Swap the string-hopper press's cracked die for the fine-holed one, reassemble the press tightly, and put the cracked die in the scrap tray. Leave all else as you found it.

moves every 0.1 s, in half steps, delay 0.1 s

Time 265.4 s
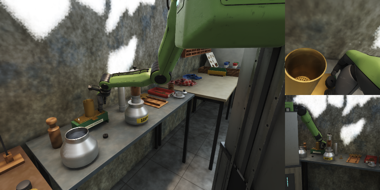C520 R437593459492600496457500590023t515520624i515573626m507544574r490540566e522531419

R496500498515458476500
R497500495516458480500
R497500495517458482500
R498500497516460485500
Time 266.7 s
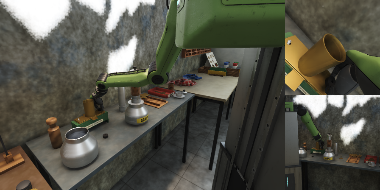C520 R437593458513597520417500556010t515529625i515565626m507544573r490540566e521532418

R500500500497508502500t503531488i505469486m500500497r500500497
R501500502490522507500m500500497r500500497
R502500503486534512500t504530488m500500497
R502500503484540515500t505528489i504471488m500500497r500501497
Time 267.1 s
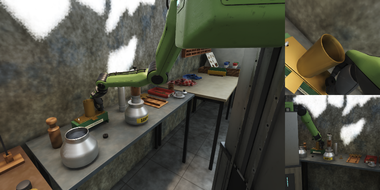C520 R437593458512598516421500561009t514529624i516564626m507544569r490540561e521531418

R505500504483542518500t506526490i504473489m500500497
R505500504484542520500t506525491i503474490m500500497r500501497
R505500504484542523500t505524491i505475490m500500497r500501497
R507500503485540524500t504524492
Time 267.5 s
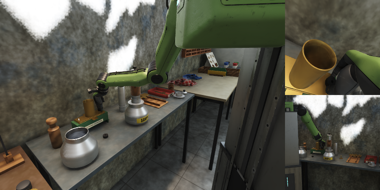C520 R437593459502600502442499582010t515529624i515564626m507544565r490541558e521531418

R506500501486538530500i503475491m500501498r500501499
R504502499487534535500t505524491i499474489
R506502501488526537500
R507502500489518534500t508524492i502475490
